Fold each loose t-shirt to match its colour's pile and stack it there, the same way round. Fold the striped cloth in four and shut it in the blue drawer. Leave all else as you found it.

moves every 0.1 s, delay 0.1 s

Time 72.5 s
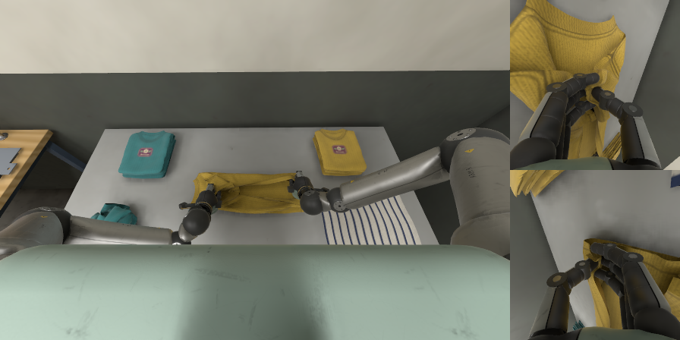C560 R546684340500571571500571429002t500492643i523507646m500512647r477508646e610582301 L458682325501571571501429571003t500508644i523493646m500488647r477493646e384609272 E500560

R500499497i500504501m500497498r500503501e503504496 Lt500509502i500496501m500503498r500495501
R500498497t500492501i500506500m500503499r500505500e504504495 L501499498t500508501i500494500m500497499r500495500
Rt500498500i500503500m500503501r500502500e504504495 L501499498t500501500i500498500m500497500r500499500
R500498497t500497500i500505500m500506501r500505500 L500498497t500502499i500495500m500494501r500496500
R500498497t500499500i500502500m500504501r500503500e503504495 L500498497t500500499i500498500m500497501r500498500
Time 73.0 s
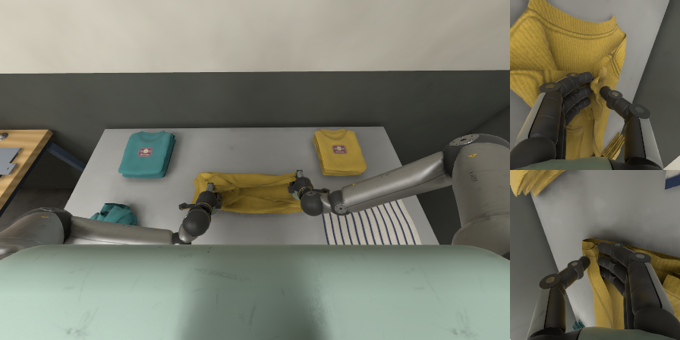C560 R545683339500571571500571429012t500483645i523514646m500513646r477514647e612583299 L458681325501571571501429571012t500516645i523487646m500487646r477486647e384610272 E500560

R500498496t500496500i500505500m500506500r500505500e504505494 L500499497t500504500i500495500m500494501r500495500
R501499495t500499500i500502500m500502500r500502500e504504495 L500499496t500502500i500498500m500498500r500498500
R500497495499500500500t500497500i500504500m500503500r500503500e505504494 L500497495t500504500i500496500m500496500r500496500
R499495494i500502500e507503492 L500495493499500500500t500502500i500498500m500498500r500499500
R500494491499500500500t500497500i500502500m500503500r500502500e508503491 L500494491498500500500t500503500i500497500m500497500r500497500
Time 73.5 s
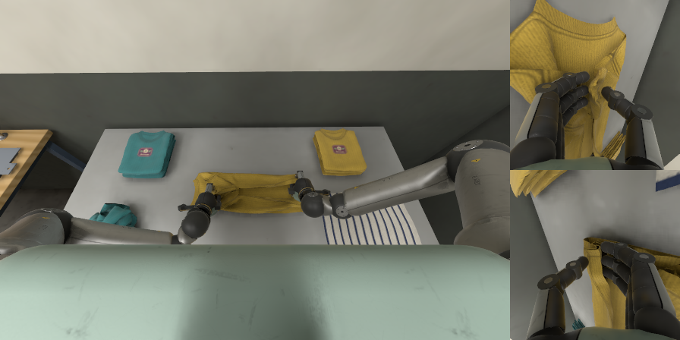C560 R545682337500572570500570428021t500480645i523519646m500518647r477518647e615585296 L458680323501571570501430571021t500520645i523482646m500482647r477482647e384610271 E500560

R500493489498500500500t500499500m500501500 L500493490498500500500r500498500
R500492489t500498500i500501500m500502500r500502500 L500491489
R500491491499500500500i500502500 L500490490499500500500t500501500i500499500m500499500r500499500e502504494
R499491493498500500500 L500490493498500500500t500501500i500499500m500499500r500499500e501504492
R499492494498501501500t500499500m500501500r500501500 L500490495498500500500t500502500i500498500m500498500r500498500e499502494
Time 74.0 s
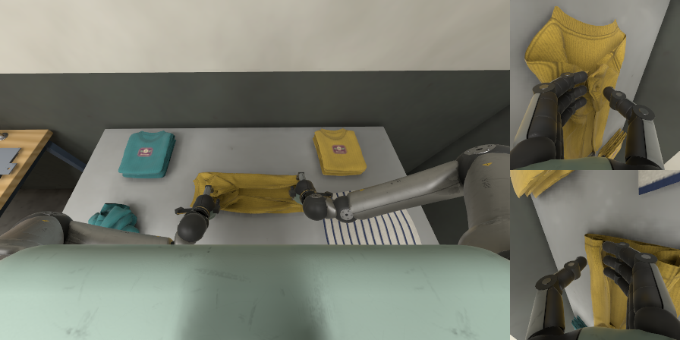C560 R545678332500574567500567426025t500478645i523521646m500521647r477521647e618584293 L458676318501574567501433574025t500522645i523480646m500480647r477480647e384611269 E500560

R496492495496500501500t500498500i500501500m500502500r500502500 L500491498496500500500e496496498
R500491498493500500500t500499500m500501500r500501500 L500491500493499500500e491490499
R503490500492500500500t500498500i500502500m500502500r500502500 L504491501492500499500t500502500i500498500m500498500r500498500e486492485
R506491500493499500500 L502491501493500499500e483496467
R507492499495500499500 L495493499495500501500e487500465
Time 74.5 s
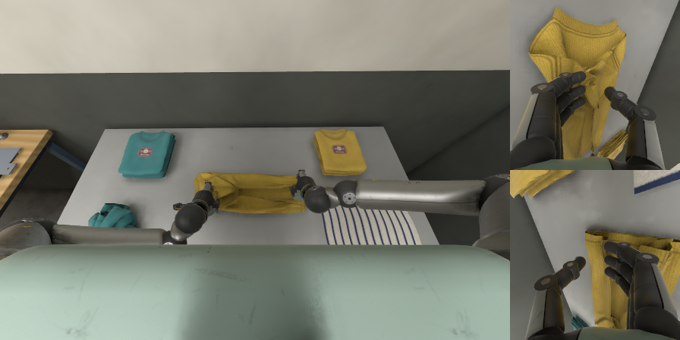C560 R545674331499581558499558419029t500476645i523523646m500523647r477523647e625591278 L459672318501581558500442581030t500524645i523477646m500477647r477477647e378609262 E500560

R505495499 L494496498e496505474
Le504511481
Le508513484
R499499500499499500500t500498500i500501500m500501500r500501500 L506498499500501499500t500501500i500499500m500499500r500499500e511515481
R499497500497499500500e497508498 L511494502498502498500e516521469
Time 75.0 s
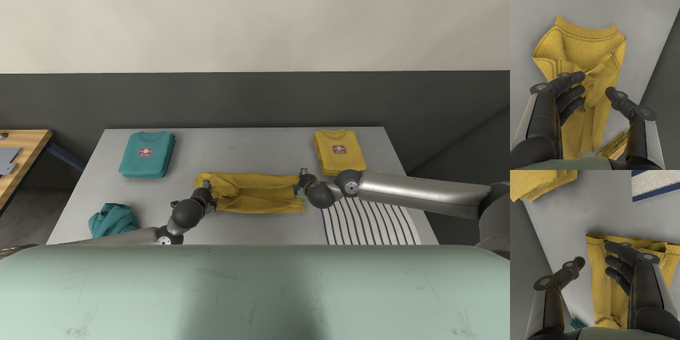C560 R547673332500583556500556417031t500475645i523523646m500523647r477523647e625593277 L458671318501582557501443582031t500525645i523476647m500476647r477476647e380614250 E500560

R501494499496500500500i500501500m500501500r500501500e495511497 L506493503496501499500e520524456
R504492499495501500500i500501500m500501500r500501500e494511499 L493494503495499501500t500502500i500499500m500499500r500499500e526524447
R505490500494500500500t500499500i500502500m500502500r500502500e492507504 L492491506494499501500i500498500m500498500r500498500e547531445
R507489500492500500500m500501500e492503509 L490491506493499501500i500499500m500499500r500499500e571537447
R508488500491500500500t500498500i500502500m500502500r500502500e493497514 L487492507492499501500t500502500i500498500m500498500r500498500e578532464
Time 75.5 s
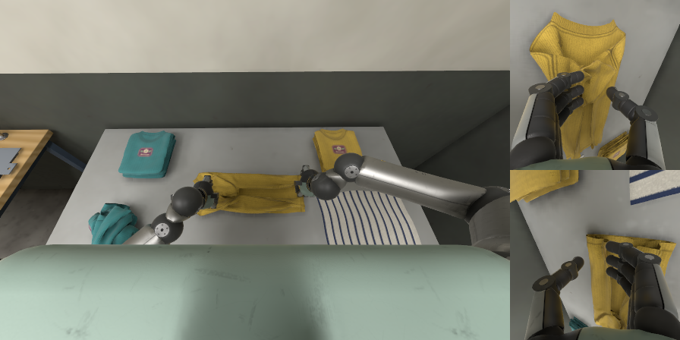C560 R549668332499588547499547412034t500473645i523525647m500525647r477525647e623597278 L457667321501588547501453588035t500527645i523475647m500475647r477475647e403630222 E500560

R509488500491501499500t500499500i500501500m500501500r500501500e494490517 L488491509492500501500e569524489
R508487501491501499500t500497500i500502500m500503500r500502500e497484519 L491489513492500500500t500502500i500498500m500498500r500498500e555517511
R507488501492500499500m500502500e499481517 L493489514493499500500e540513522
R504492500495500499500e500487511 L496493509496499500500
L498496502498500501500i500499500
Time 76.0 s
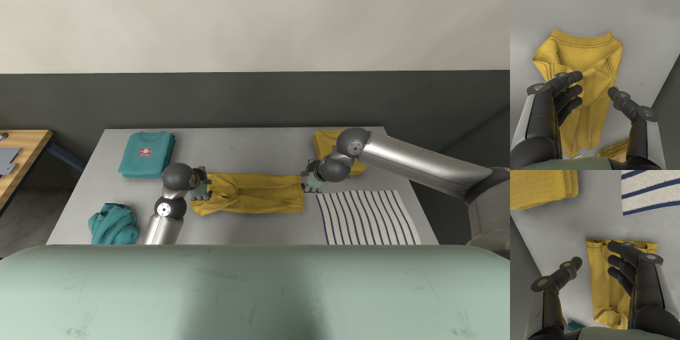C560 R553663331500594534499534406040t500470645i523527647m500528647r477528647e621589285 L452663326501594535500465594039t500529645i523473647m500473647r477473647e430638223 E500560

hold
L499499499
hold
hold
hold
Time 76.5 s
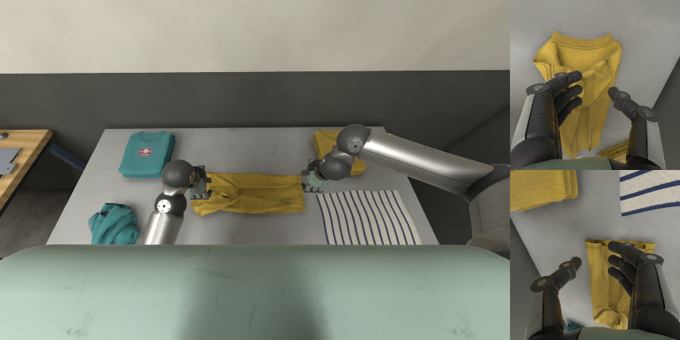C560 R553663331500594534499534406040t500470645i523528647m500528647r477528647e621589286 L452663326500594534501466594039t500529645i523472647m500473647r477472647e430639224 E500560

L500500500
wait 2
L499499499
hold
B500500495
B501500482
B502499464
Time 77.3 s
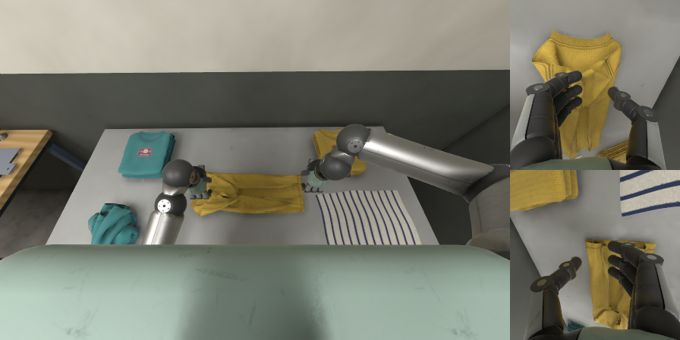C560 R553663331500594534499534406040t500470645i523528647m500528647r477528647e622589284 L452663326500594534501466594039t500529645i523472647m500473647r477472647e430639225 E500560

B503499450
B504499442
B504499441
B503499448
B502500460
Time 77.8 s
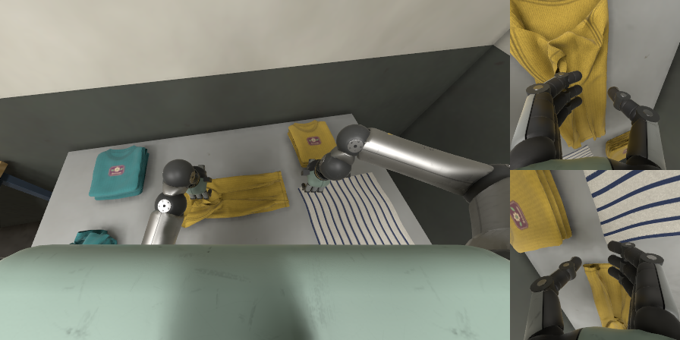C560 R553663331500594534499534406040t500470645i523528647m500528647r477528647e622589283 L452663326500594534501466594039t500529645i523472647m500473647r477472647e430639225 E500560

B501500478
R498499499500500500500
R498499499
hold
hold
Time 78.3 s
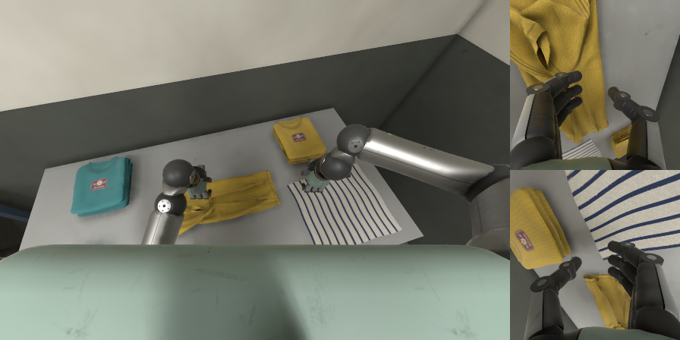C560 R553663331500594534499534406040t500470645i523528647m500528647r477528647e622589286 L452663326500594534501466594039t500529645i523472647m500473647r477472647e430639224 E500560

hold
L500499500
L502498502501501500500
L507496507503502500500
L511494512505504500500
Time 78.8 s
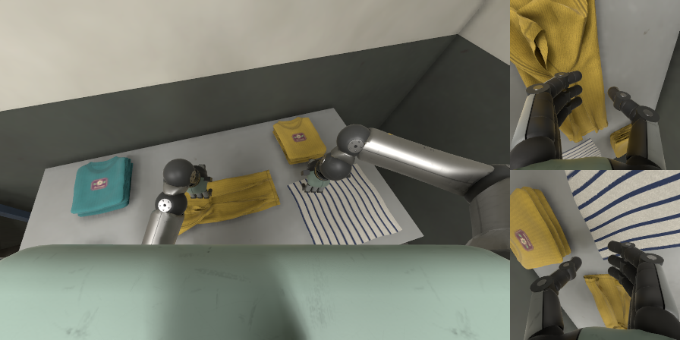C560 R553663331500594534499534406040t500470645i523528647m500528647r477528647e621589286 L454662328500593536502464593039t500529645i523472647m500473647r477472647e429639225 E500560

L516491517506506500500
L522488521508507500500
L527486524510509500500
L531484526511511500500
L537480528512512499500
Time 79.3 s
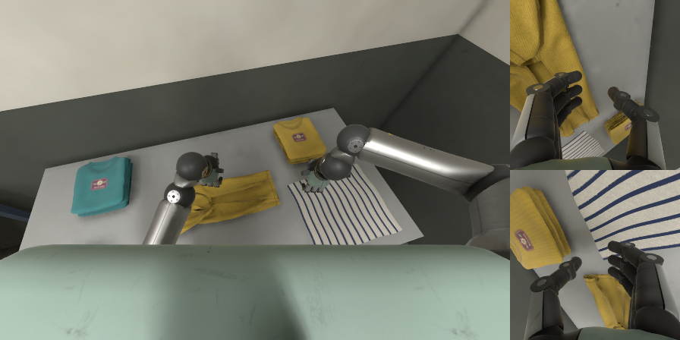C560 R553663331500594534499534406040t500470645i523528647m500528647r477528647e621589286 L467655340506587550516450585039t500529645i523472647m500472647r477472647e427639236 E500560

L541478528514513499500
L546477526515515500500
L549476523515517500500
L552476520515519500500
L554477515515520500500
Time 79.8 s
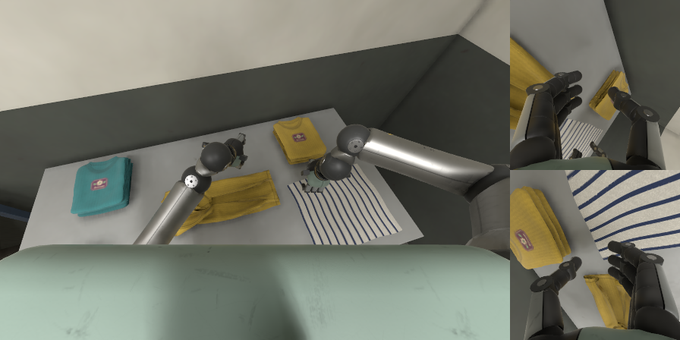C560 R553663331500594534499534406040t500470645i523528647m500528647r477528647e622589285 L493643355523571567538430561039t500529645i523472647m500472647r477472647e422636255 E500560

L555480510515521501500e494488537
L553485505514522502500e490484540
L550491500513523503500e490481540
L545497495511523503500e490479538
L538504492510523505500e488475538
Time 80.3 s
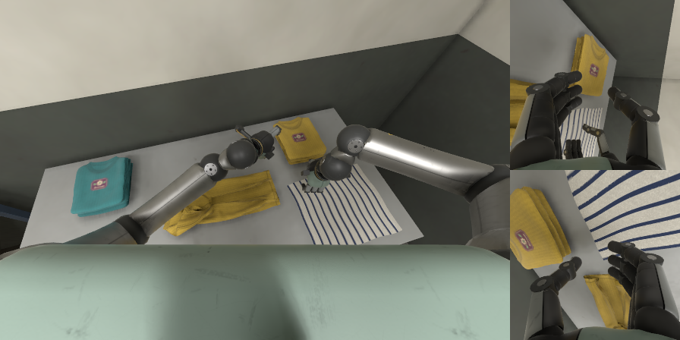C560 R553663331500594534499534406040t500470645i523528647m500528647r477528647e621589285 L522636357548556568559423522039t500529645i523472647m500472647r477472647e417627277 E500560

L530512490508523506500e487472537
L520519490505522507500e487469536
L511523490502521508500e487466535
L504525490500519508500e490463534
L499526489497517508500e493462532
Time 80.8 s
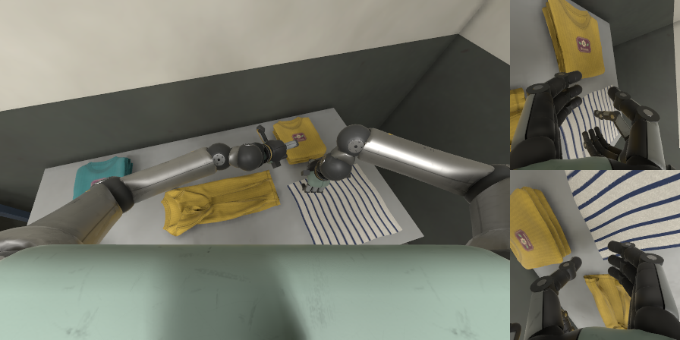C560 R553663331500594534499534406040t500470645i523528647m500528647r477528647e621589285 L533647352563558551572431489039t500529645i523472647m500472647r477472647e410610296 E500560

L497524488493515508500e499463530
L497521487489512507500e505462530
L497518485486509507500e511462529
L495515484484506508500e515462527
L492512484483503510500e519461526
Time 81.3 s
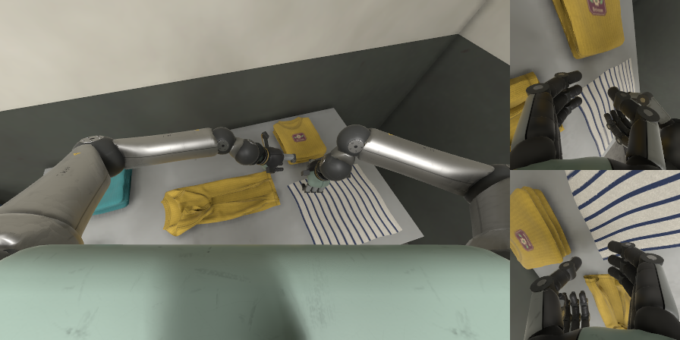C560 R553663331500594534499534406040t500470645i523528647m500528647r477528647e621589285 L531659344562575524578439488039t500529645i523472647m500472647r477472647e413590311 E500560

L487510486484500512500e522460524
L482507490485497514500e523462520
L477504495486494515500e524463517
L472502498487492516500e523464514
L470499502490491516500e522466511
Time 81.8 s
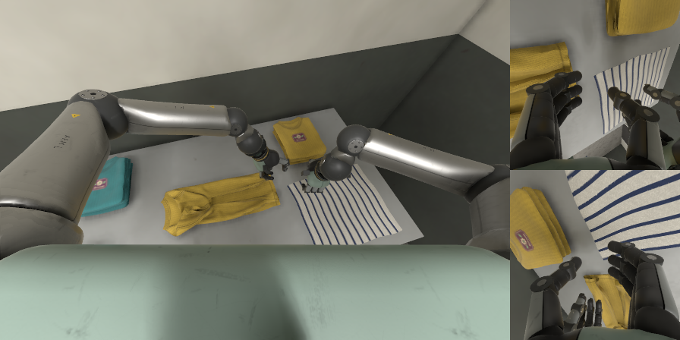C560 R552663331500594534499534406040t500470645i523528647m500528647r477528647e621589285 L520664339539592505592461509039t500529645i523472647m500472647r477472647e423569321 E500560

L468496505492489516500e519468508
L468494507494488516500e519472506
L470492507496489514500e517474505
L473491508497490513500e516477503
L476491508498490511500e513481502
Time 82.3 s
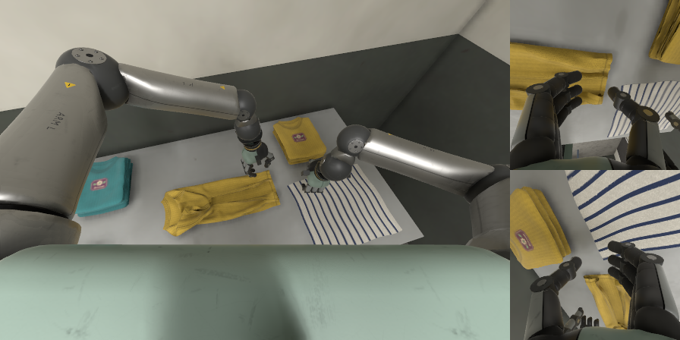C560 R552663331500594534499534406040t500470645i523528647m500528647r477528647e621589285 L503661344512599500594489531039t500529645i523472647m500472647r477472647e432554324 E500560

L479491506499491509500e509484501
L484492505500494507500e507488501
L488495503500496505500e508493500
L493496501500497503500e505495500
L497498499
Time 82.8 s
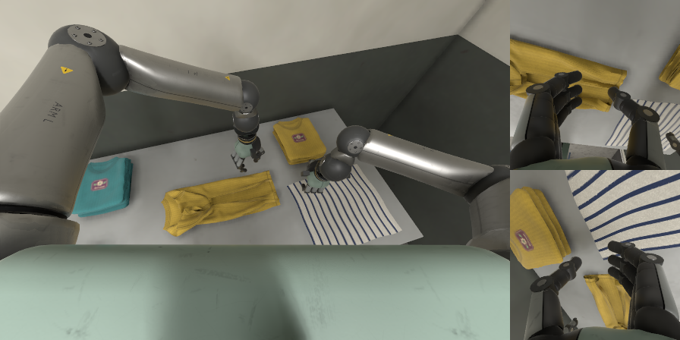C560 R552663331500594534499534406040t500470645i523528647m500528647r477528647e621589285 L495658346500600500591500542039t500529645i523472647m500472647r477472647e435547324 E500560

hold
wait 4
L499499498
hold
hold
hold
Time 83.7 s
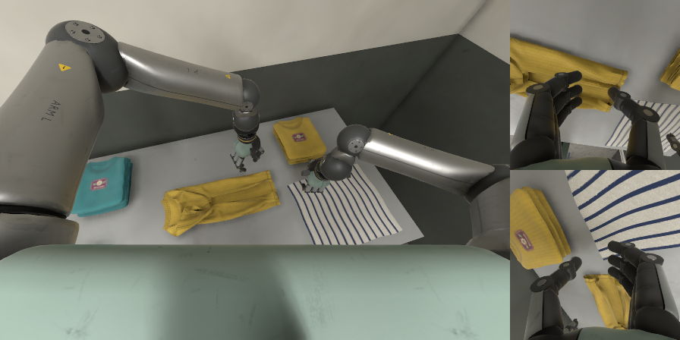C560 R552662331500594534499534406040t500470645i523528647m500528647r477528647e621589285 L495657346500600500591500542039t500529645i523472647m500472647r477472647e435547324 E500560

R495499498499503501500e496497507 L501501499
R492499496498507502500i500501500r500501500e493493513 L503503500500501500500t500501500m500499500r500499500
R490499496498509502500e490491517 L504504500500502500500
R490500495497510502500m500501500e489490518 L504504500i500499500
R489500494496511502500e488489519 L505505500500502501500
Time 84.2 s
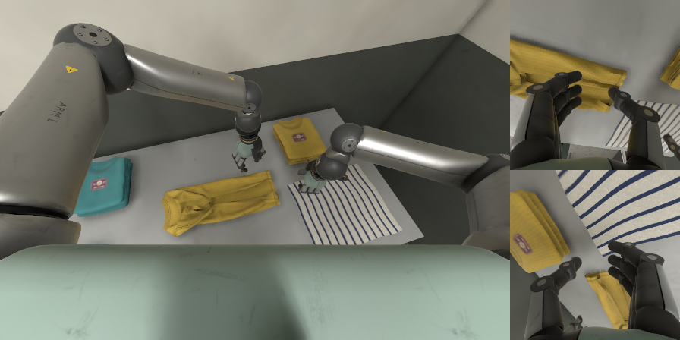C560 R549663329501595530486530406040t500470645i523528647m500528647r477528647e618586291 L497659347500600500591500541040t500530645i523472647m500472647r477472647e437548324 E500560

R489500495496512502500t500499500i500501500r500501500e487489519 L506505500t500501500m500499500r500499500
R487501495496513503500e486492517 L506506500500502500500
R486502494496514503500m500501500e486493516 L506507500500502500500t500501500i500499500
R485502493496514503500e486492516 L506507500500502500500m500499500
R485502493496514504500i500501500e486492514 L506507500500502501500t500501500i500499500r500499500
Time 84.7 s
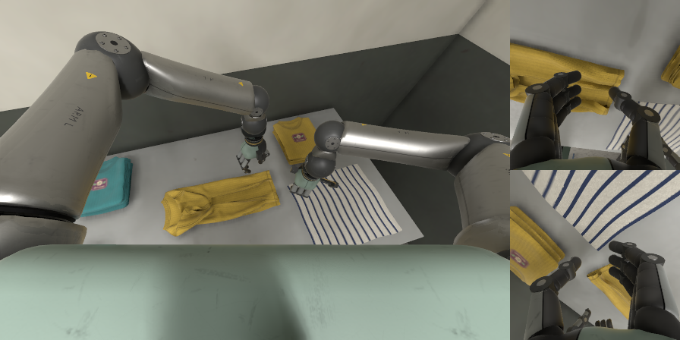C560 R542664326502597523462522410042t500469645i523529647m500529647r477529647e610581301 L501663347499600499593501537042t500531645i523471647m500471647r477471647e443551324 E500560

R485503493495515504500t500499500m500501500r500501500e487492513 L506508500500503501500
R485504494495515504500e486491513 L507508500t500501500i500499500m500499500
R484504494495516504500i500501500e486492512 L507508500500502500500t500501500r500499500
R486504494496515503500e488494510 L505507500500503500500
R491502496497509502500e493496506 L503505500e505510499
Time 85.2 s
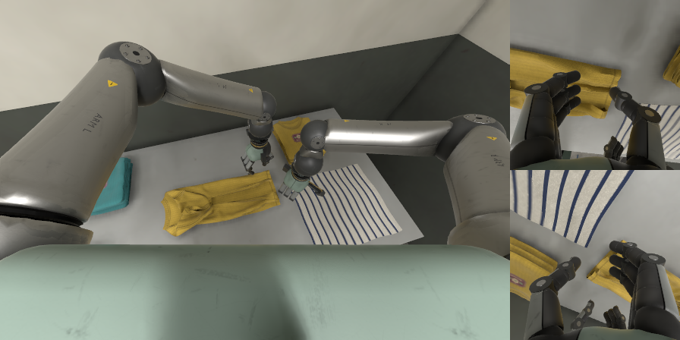C560 R535667323501599514436511424044t500469645i523530647m500530647r477530647e603577307 L505668348498600499595503532044t500532645i523470647m500470647r477470647e449555324 E500560

Le498514500
R499499499 Le495513500
R494501497499505501500t500499500m500501500r500501500e496498503 L500502499500500501500e500514500
R488503495497512503500e491495506 L503506499500501501500e505514499
R486505494496515503500e488494508 L505509500500502500500e509512499
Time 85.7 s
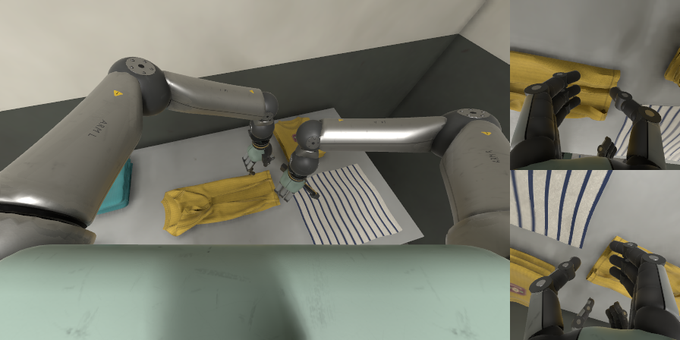C560 R531668322499599510428506431045t500468645i523530647m500530647r477530647e601575309 L506670348497600499595503531044t500532645i523470647m500470647r477470647e449562324 E500560

R486507494496515502500e487495509 L506509500500502500500
R486508494496515502500e486495509 L505508499500502501500
R486509494496515502500e486496508 L504508500
R488510495497514502500e488501505 L504508500500501500500
R489510495497512501500 L503507499500502500500
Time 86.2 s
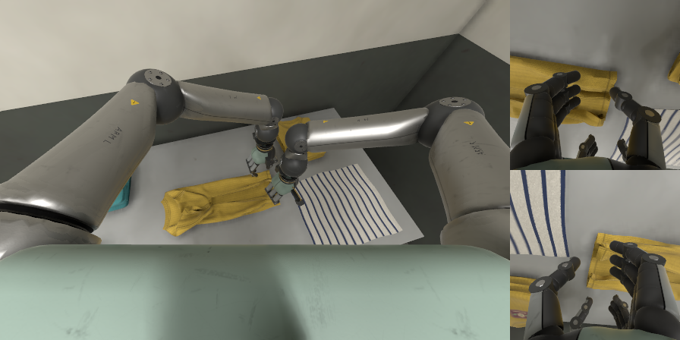C560 R524673319497600504411499454045t500468645i523530647m500531647r477531647e594573313 L509675349496600498596504528044t500532645i523470647m500470647r477470647e454565323 E500560

R489510495497511501500 L503507499
R490510496497511501500 L503506500
R491510496497510501500 L502505500500501500500
R492508497498509501500 L502505499e507509498
R495505497499505501500 L500503499e505508499
